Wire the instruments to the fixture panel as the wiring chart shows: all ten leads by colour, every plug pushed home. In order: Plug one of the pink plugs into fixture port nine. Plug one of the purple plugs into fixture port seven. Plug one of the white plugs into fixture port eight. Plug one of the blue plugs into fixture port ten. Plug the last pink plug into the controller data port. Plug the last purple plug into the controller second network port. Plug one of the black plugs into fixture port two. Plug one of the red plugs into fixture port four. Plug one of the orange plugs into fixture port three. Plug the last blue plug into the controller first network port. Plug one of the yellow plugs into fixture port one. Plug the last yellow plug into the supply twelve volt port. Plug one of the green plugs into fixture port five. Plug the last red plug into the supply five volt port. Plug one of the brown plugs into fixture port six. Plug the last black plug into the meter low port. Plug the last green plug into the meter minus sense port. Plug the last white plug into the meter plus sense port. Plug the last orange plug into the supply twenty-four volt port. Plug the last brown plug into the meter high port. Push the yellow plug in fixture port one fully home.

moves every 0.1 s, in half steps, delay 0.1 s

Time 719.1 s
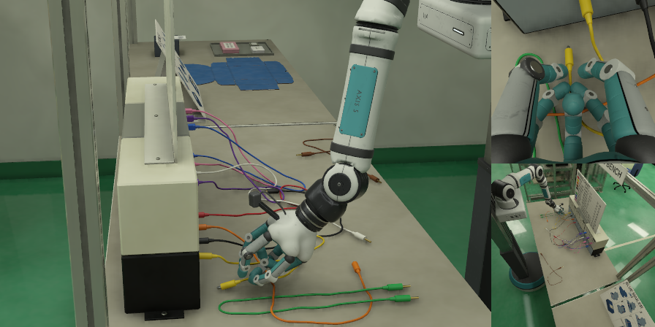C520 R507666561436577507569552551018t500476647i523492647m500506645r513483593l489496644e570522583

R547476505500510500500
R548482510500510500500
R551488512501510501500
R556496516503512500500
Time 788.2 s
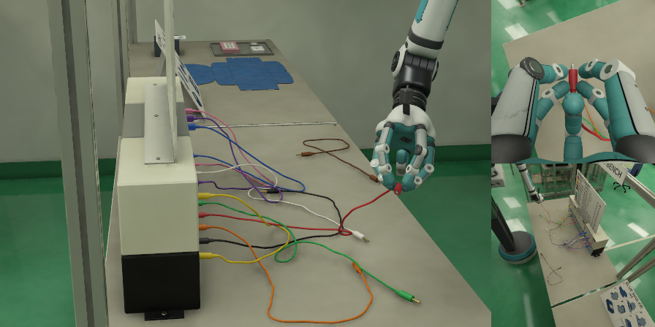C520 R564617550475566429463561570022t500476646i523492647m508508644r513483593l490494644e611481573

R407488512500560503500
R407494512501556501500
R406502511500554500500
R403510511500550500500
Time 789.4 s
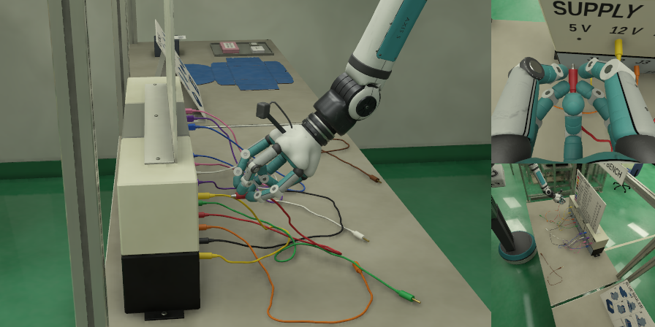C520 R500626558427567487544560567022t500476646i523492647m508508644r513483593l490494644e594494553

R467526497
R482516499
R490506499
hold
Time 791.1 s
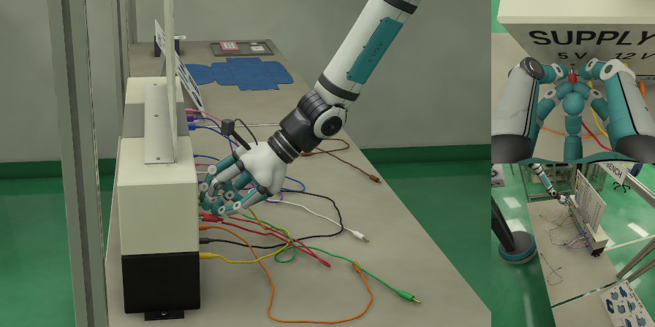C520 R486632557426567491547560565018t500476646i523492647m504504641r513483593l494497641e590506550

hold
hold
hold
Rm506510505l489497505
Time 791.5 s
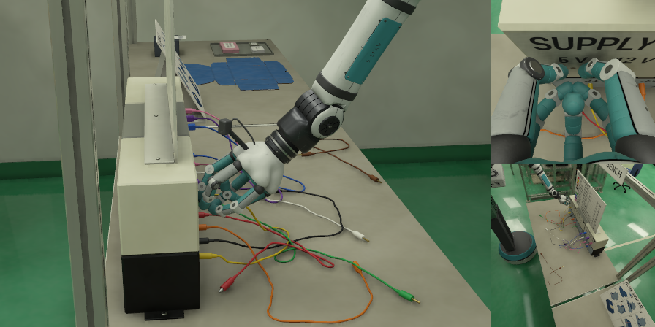C520 R486632557426567491547560565018t500476646i523492647m504504641r513483593l495497641e590506550

hold
Rm507510505l489497505
Rm505506503l493498503
Rl496499501
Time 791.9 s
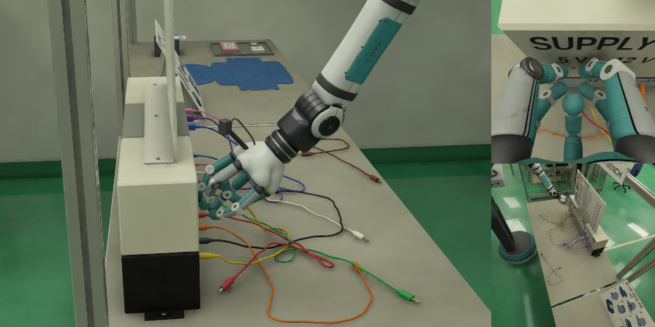C520 R486632557426567491547560565026t500476646i523492647m511515646r513483593l483494646e590506550

Rm501502500
hold
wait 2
R507498501
R514496502
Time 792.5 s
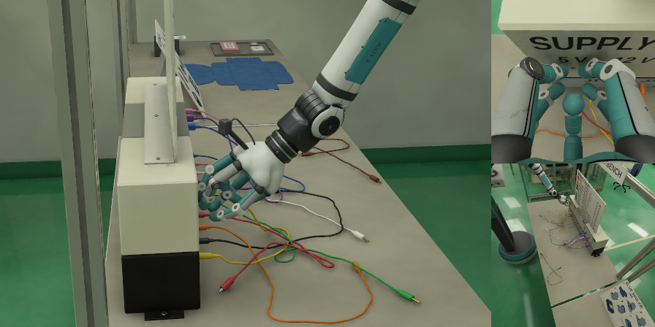C520 R486632557426567491547560565028t500476646i523492647m512516646r513483593l481494647e590506550

R526496502
R535498503
R548506504500498500500
R560516503501496499500
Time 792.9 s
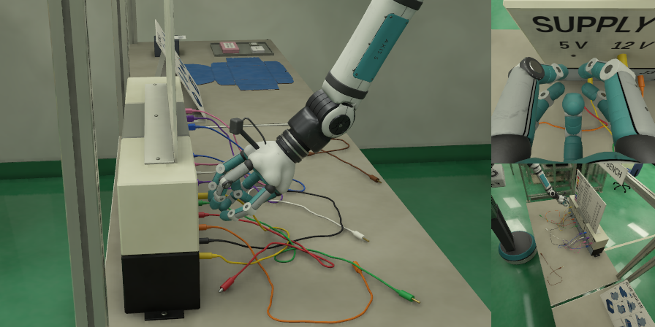C520 R492632557426567491546560565028t500476646i523492647m512516646r513483593l481494647e590504550

R562528506500494497500
R557542506500494497500
R541556511500494497500
R523562516501494496500
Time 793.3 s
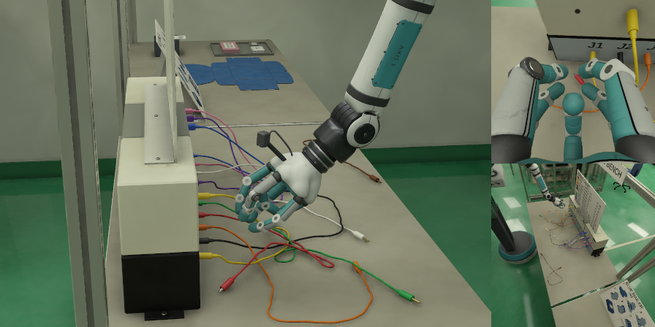C520 R505641559428569488545559567028t500476646i523492647m512516646r513483593l481494647e591506555

R508568518501494496500
R495570517500496497500
R493562513500498497500
R493550507
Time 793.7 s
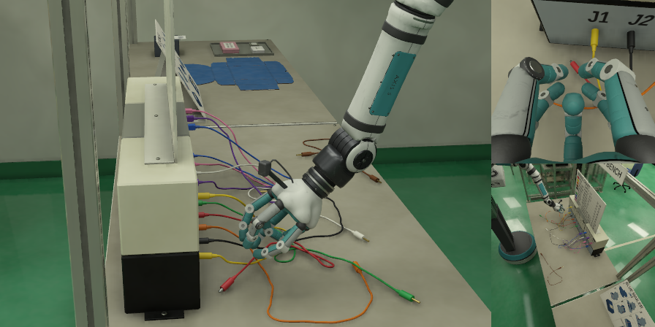C520 R504655562431571486544557569028t500476646i523492647m512516646r513483593l481494647e590517558

R496534502
R500520500
R500506500
hold
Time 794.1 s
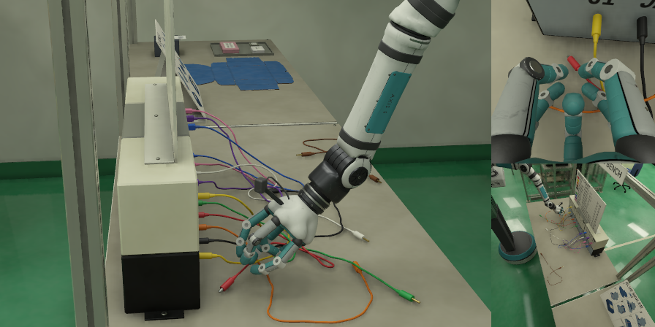C520 R503662563431571486544557569028t500476646i523492647m512516646r513483593l481494647e590526558

hold
hold
R494504497500496503500
R484512496499490504500
R473522497497486506500
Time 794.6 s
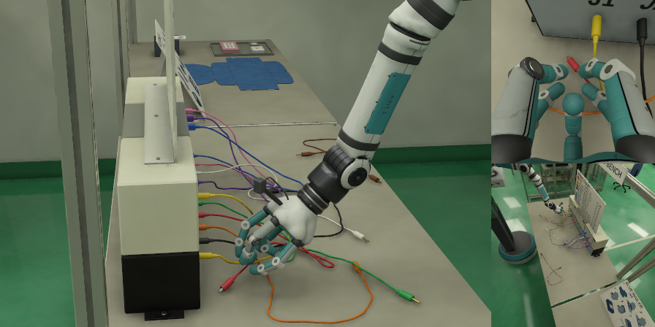C520 R502662563431570485543557570028t500476646i523492647m512516646r513483593l481494647e590527558

R466526496499484507500
R472526495499488504500
R476520497500494503500
R483518498
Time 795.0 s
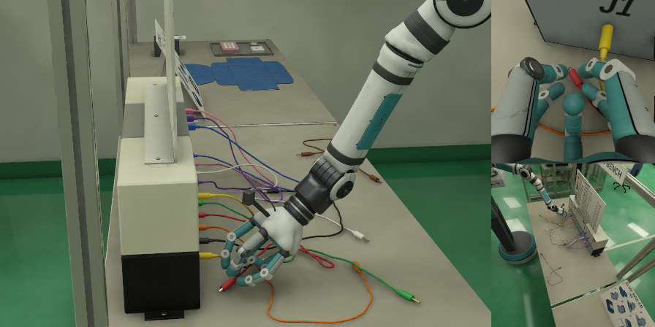C520 R495668561430568476533560573028t500476646i523493647m512517646r513483593l481494647e591541559

R487518496
R490514499i503499501
R494512500i506499501
Ri508500502m500501501
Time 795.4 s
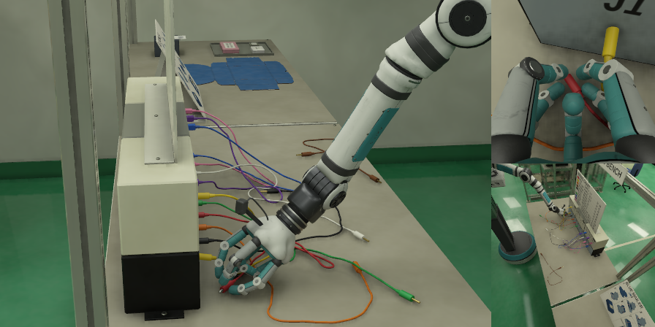C520 R493672561430567476532560574027t500476646i520492646m512515646r513483593l482493646e592546558

R500504500i510501503m500503502l497502501
R500504500499500499500i511502503m500505503l495504502
Ri511504502m500507503l493505502
R500504500i507505501m500509503l492506502
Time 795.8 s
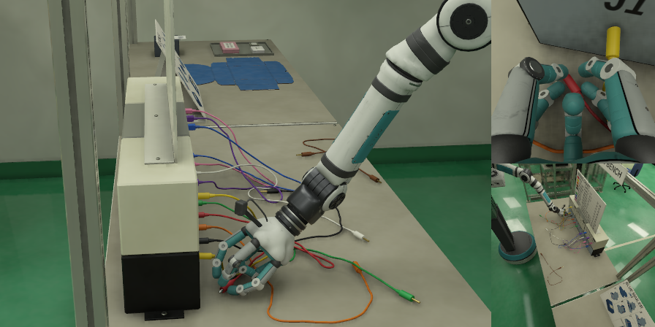C520 R492672561429567476532560574027t500476646i525491648m512514646r513483593l482493646e592546558

Ri502505500m500510504l490506503
hold
hold
hold
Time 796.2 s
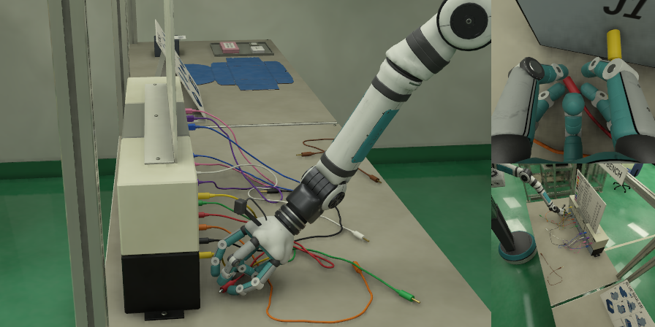C520 R492671561429567476532560574027t500476646i527494648m510516647r513483593l481495646e592546558

hold
hold
hold
hold
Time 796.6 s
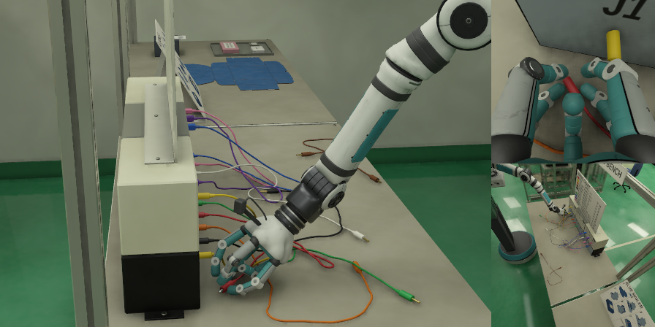C520 R492671561429567476532560574027t500476646i526494647m510516647r513483593l480495647e592546558

hold
Ri497498499m500497500l504500500
Ri494497498m494489495l511502496
Ri492496497
Ri493498498m495495497l505503498
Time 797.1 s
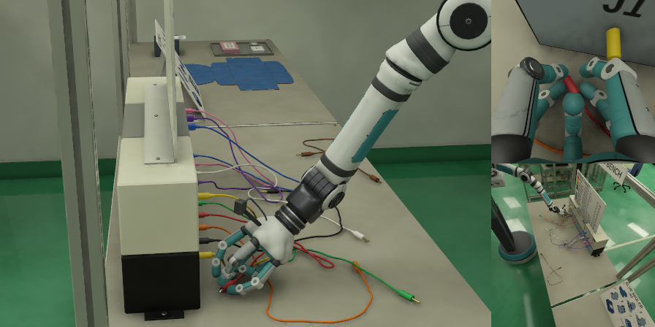C520 R492672561430567476532560573023t500476646i522491646m509510645r513483593l486494645e592547558

Ri497501499m497500500l500503501
Ri502503501m496499499l500504501
Ri505503502m496498499l501503501
Ri507502502m496497498
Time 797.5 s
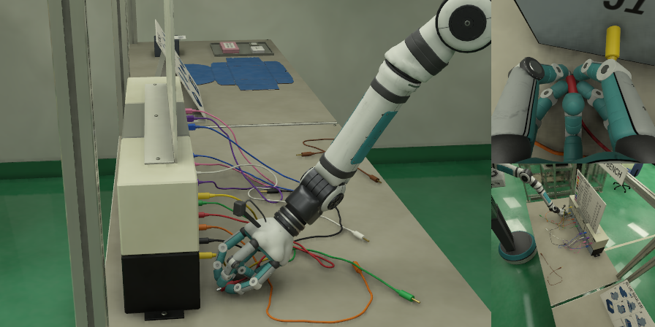C520 R492672561430567476532560573022t500476646i518491645m508509645r513483593l488494646e592547558

Ri510503503l499502501
Ri512504503m495496498
Ri511504502
hold
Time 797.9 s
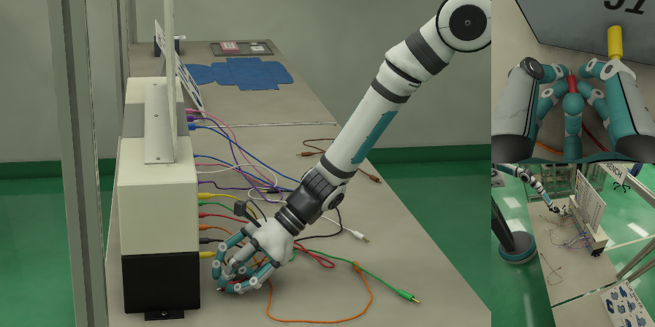C520 R492672561430567476532560573022t500476646i526494648m508509646r513483593l488494646e592547558

hold
R506500500i494497498m495496497
R511498497i490495497m495495497
R520494494i487495496m495494497
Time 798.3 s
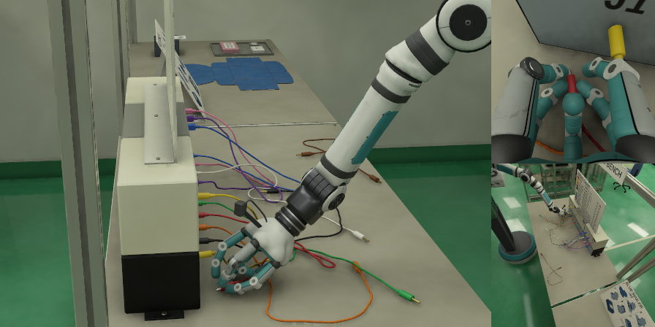C520 R492672561430567476532560574022t500476646i527494647m508508646r513483593l488493647e592547558

R525492491i493498498m496494497l502504499
R528486490500504500500i502502501l506504498
R528480490500508500500i506503502m497496498l509503496
R531478490500512500500
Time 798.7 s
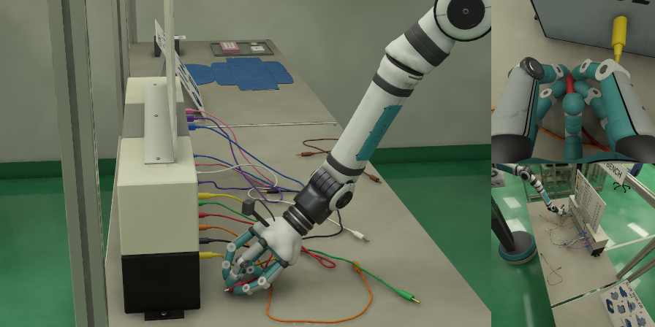C520 R498670559429567478534560573020t500476646i518491645m507505645r513483593l485493648e590539558

R532478492500514500500
R527482492500512500500
R520486494500508500500
R511492497
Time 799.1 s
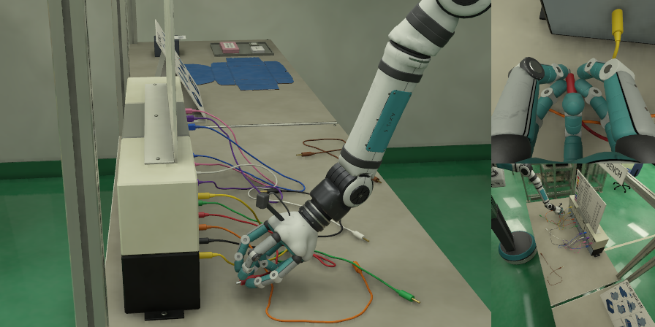C520 R503667558428567484540560569020t500476646i522492646m508505646r513483593l487493648e589531556

hold
hold
R507496498
R515494498500502500500
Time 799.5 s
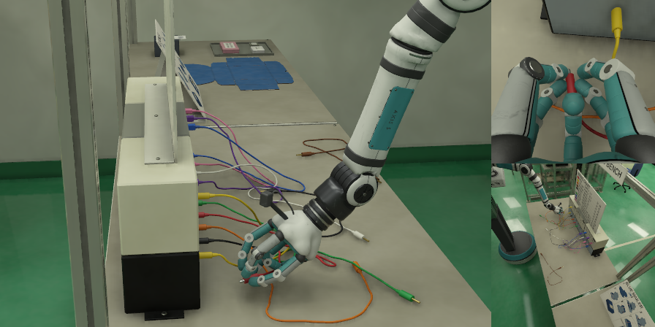C520 R504666557428567485541560569020t500476646i522492646m508505646r513483593l487493648e589530556

R524492495
R532492492500502500500
R544490491500504500500
R549490494500504500500
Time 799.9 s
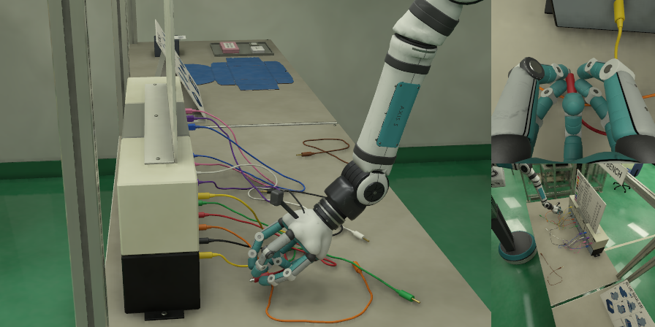C520 R511664556427567486543560568020t500476646i522492646m508505646r513483593l487493648e589526556

R554494495500504500500
R555498499
R557502504
R554504506499502501500
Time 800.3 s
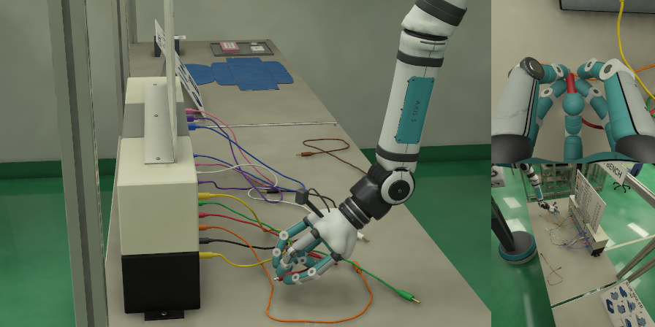C520 R521664556427567488544560567020t500476646i522492646m508505646r513483593l487493648e589523556

R550508505
R543516504
R530520503
R521524501
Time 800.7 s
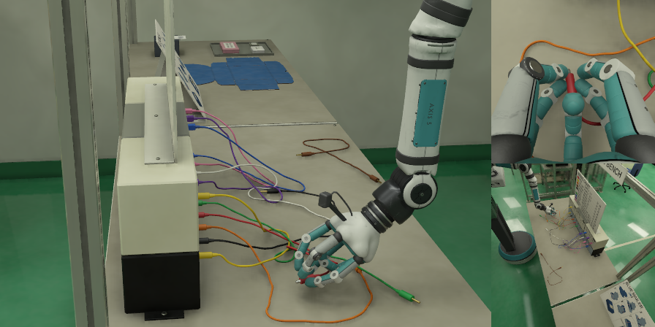C520 R531667557427567488544560566020t500476646i522492646m508505646r513483593l487493648e590523560

R513522501
R507516501
R503510500
R501506501
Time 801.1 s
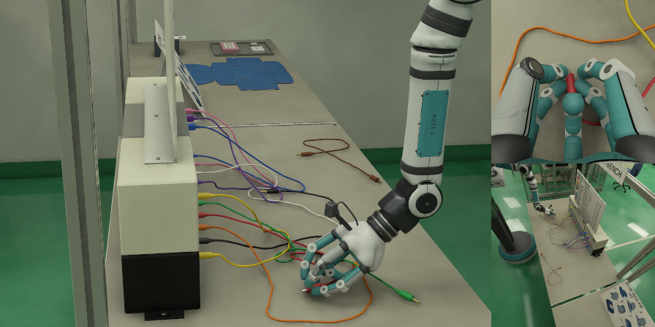C520 R533671557427567488544560566020t500476646i522492646m508505646r513483593l487493648e591528561

R503502500
hold
hold
hold
Rm504506501l496499501
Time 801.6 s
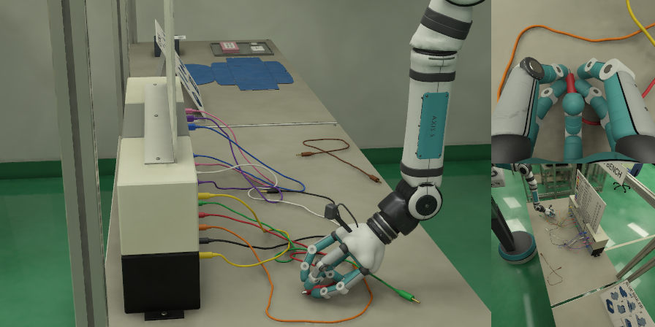C520 R533672557427567488544560566020t500476646i522492646m508505646r513483593l487493648e591529561

Rl495498501
Ri501500500m504506500l494498500
Rm504506500l494498500
Rm504506500l496499500
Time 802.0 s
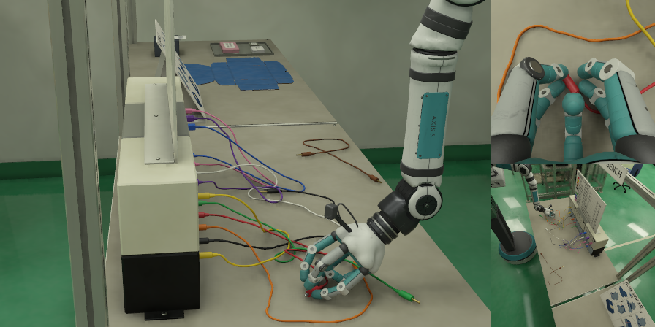C520 R533672557427567488544560566025t500476646i523492646m512511646r513483593l482491648e591529561

Rm503504500l499501501
Rl504503501
Rl506504500
Rl506504500
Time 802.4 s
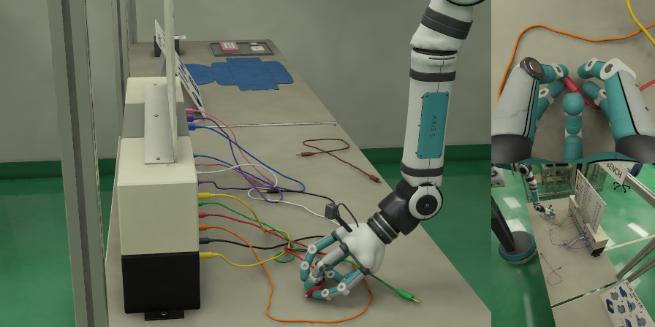C520 R533672557427567488544560566028t500476646i523492646m515515646r513483593l483491649e591529561

Rl507504499
Rl504503499
Rl501502498
Rl496498500
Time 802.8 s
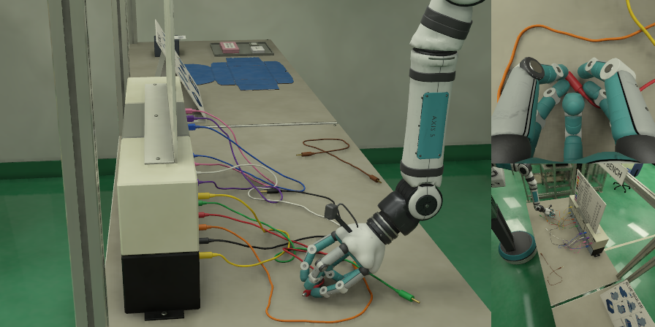C520 R533672557427567488544560566029t500476646i523492646m515515646r513483593l489495648e591529561

hold
hold
Rm499500500l498499500
hold
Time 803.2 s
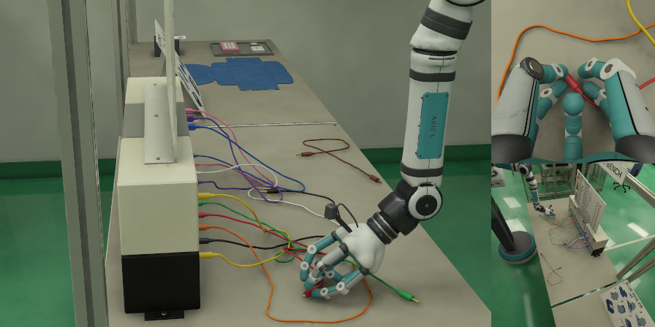C520 R533672557427567488544560566029t500476646i523492646m515515646r513483593l486493648e591529561

hold
Rl498500500
hold
hold
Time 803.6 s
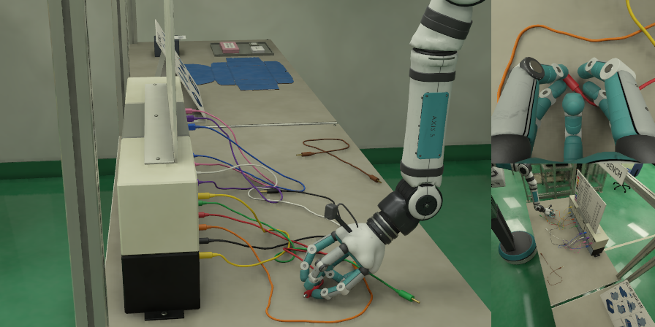C520 R533672557427567488544560566028t500476646i523492646m514515646r513483593l484492647e591529561

R500494500
R500488500
R503480503500496500500m499500500l499500500
R504474504500492500500m498501500l498501499
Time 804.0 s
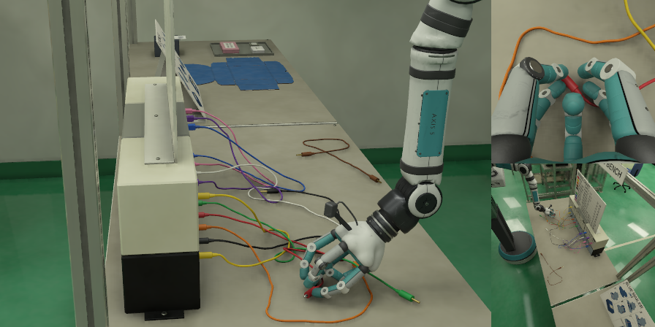C520 R533670557427567487543560567028t500476646i523492646m514515646r513483593l483492648e591527561

R503474511500482500500l498501499
R503478517500470500500
R504482523499458501500m499500501l498500500
R505488524499452501500
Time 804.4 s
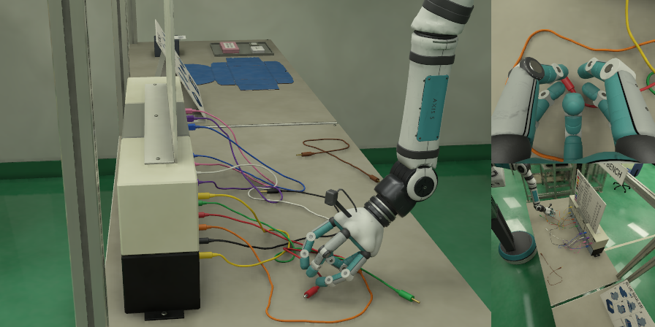C520 R533666559430567476532560573028t500476646i523492646m512516646r513483593l482493647e593523566

R505492527499450501500
R505494527499448501500
R507492525500446500500
R504492525500444500500
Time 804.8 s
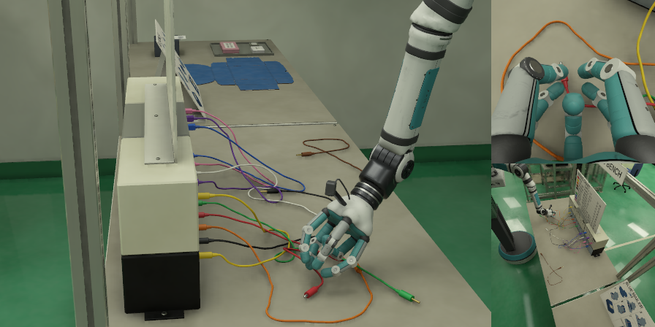C520 R534664564443566451502561579028t500476646i523492646m512516647r513483593l481493647e598526577

R504492525500446500500
R506494522499452499500
R505494518499460499500
R503496511500472500500
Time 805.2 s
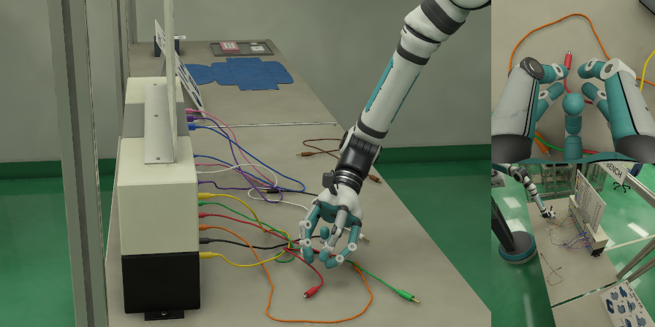C520 R536663570468566432470561573028t500476646i523492646m512516647r513483593l481493647e602536581

R503496506500484500500
R504498501500492500500
hold
hold
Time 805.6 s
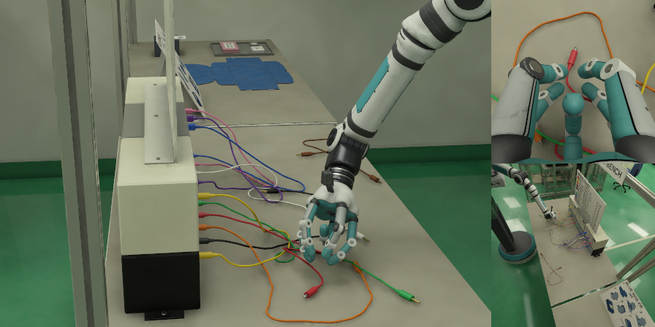C520 R536663571473566430464561571028t500476646i523492646m512516647r513483593l481493647e602539581

R500500492500506500500
R499502483500514500500
R499508469501522501500
R499514460501526501500
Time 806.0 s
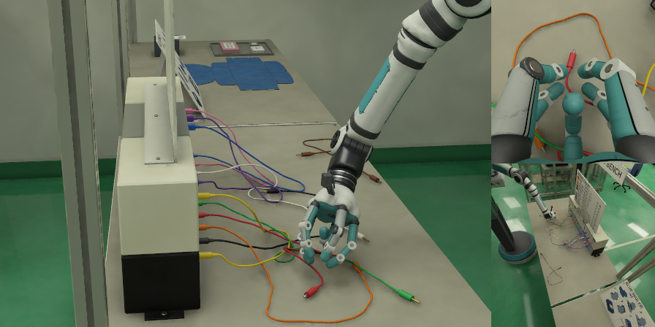C520 R535664567467566433471561574028t500476646i523492646m512516647r513483593l481493647e601536580

R496518458500528500500
R496522461500524500500
R493522469500516500500
R494522480
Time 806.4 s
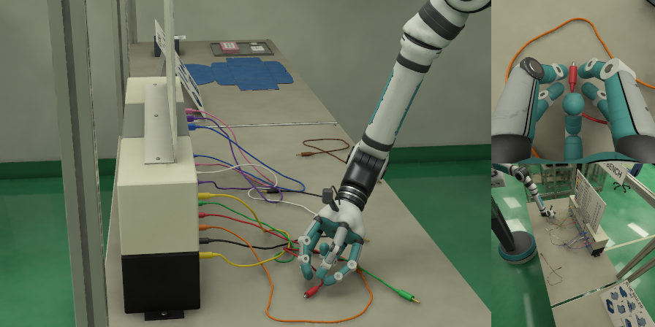C520 R534669560456566439484561578028t500476646i523492646m512516647r513483593l481493647e598535576

R497520489
R500516494500502503500
R500510497
R503508497500500500500m500503500l499502500
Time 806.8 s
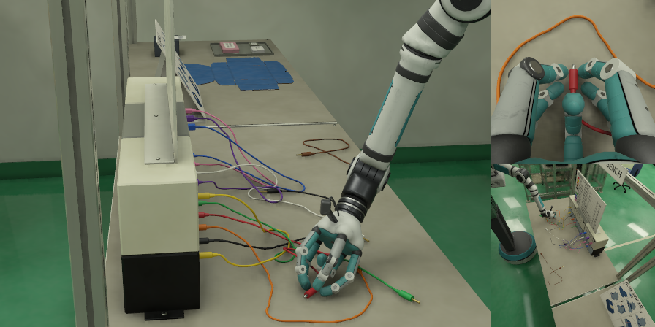C520 R533672558454565440485561578027t500476646i523492646m512514646r513483593l482492646e598538575

Rm499506501l498505501
Rm498509501l496507501
Rm497511502l494510502
Rm495513504l492510503
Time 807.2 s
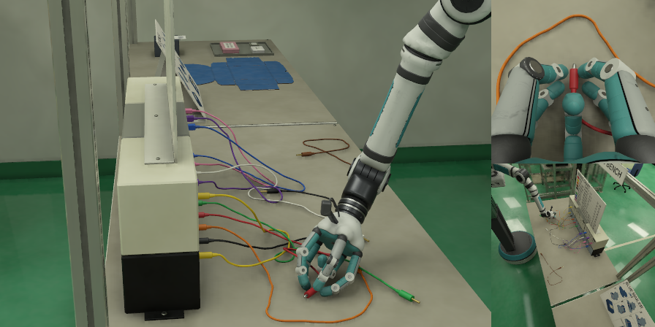C520 R533672558455565439484561578028t500476646i523492646m513515645r513483593l483492646e598539575

Rm490499500l504510500
Rm489490493l513508492
hold
Rm494495495l506504495
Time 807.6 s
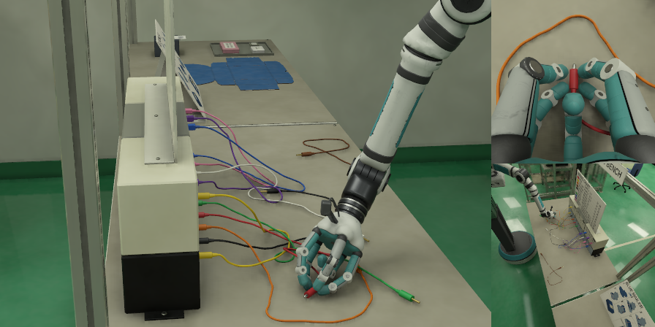C520 R533673558455565439485561578023t500476646i523492646m508510644r513483593l489496643e598539575

Rm494501498l502506498
Rl503506498
Rm494501499l504506497
Rm495501499
hold
Rl505505496
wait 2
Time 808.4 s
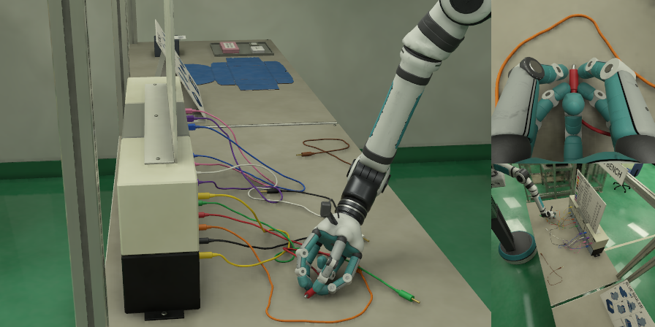C520 R533673558455565440485561578023t500476646i523492646m508511643r513483593l489497643e598539575

Rm492491494l513504491
Rm492490493
hold
Rl510506493
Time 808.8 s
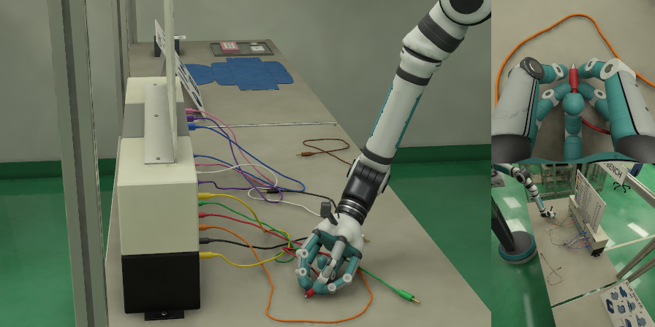C520 R533673558455566440485561578023t500476646i523492646m509509643r513483593l492495641e598539575

Rl509507493
hold
Rm490492492l508507493
hold
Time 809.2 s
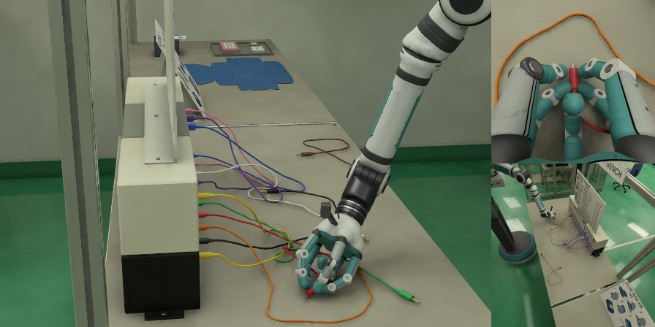C520 R533673558455566440485561578023t500476646i523492646m509509643r513483593l492495641e598539575

hold
R501492499
R501484499
R501474501
R503468500
